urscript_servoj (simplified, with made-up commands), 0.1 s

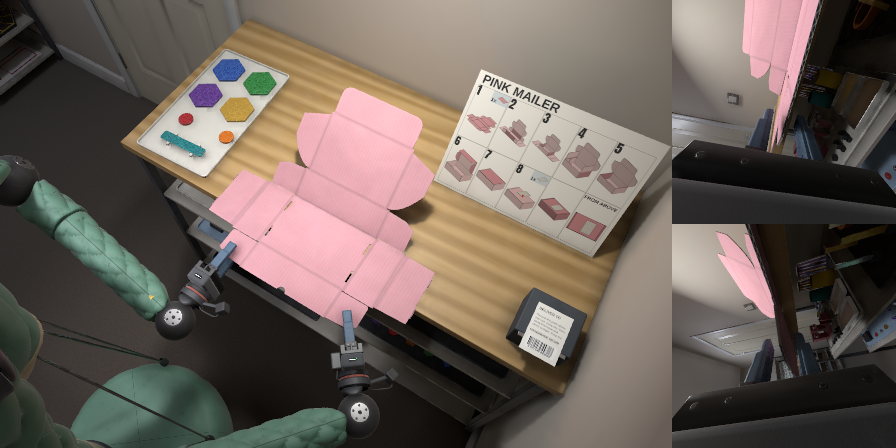R joints -13 0 40 97 99 -78 -4, 524 -456 1, 78 62 -1, -1 0 -100, 30. L joints 31 15 -102 97 -61 -96 13, 518 -129 1, 100 1 0, 0 0 -100, 30. Torso joints 916. Base. Camera 216 -646 1095, 40 28 -87, 54 -84 -2
right: servoj([-0.2244, -0.0017, 0.6920, 1.6864, 1.7210, -1.3608, -0.0623])
right: rq_move(185)
left: servoj([0.5450, 0.2651, -1.7776, 1.6892, -1.0579, -1.6798, 0.2289])
left: rq_move(185)
set_torso([0.916])
set_base([0.000, 0.000, 0.0000])

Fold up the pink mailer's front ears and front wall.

right: rq_move(255)
left: servoj([0.5459, 0.2668, -1.7793, 1.6905, -1.0582, -1.6772, 0.2294])
left: rq_move(255)
set_base([0.000, 0.000, -0.0001])
